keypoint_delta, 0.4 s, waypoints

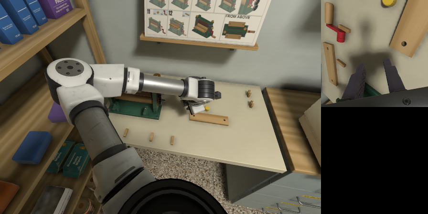R 122 536 473, -6 85 52, 34 51 -79, 32. Base. Head 10 50. Camera 605, 0 76 65, 100 0 0

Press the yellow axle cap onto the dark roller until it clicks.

R496521495578498498601475499 B500500500 E499500
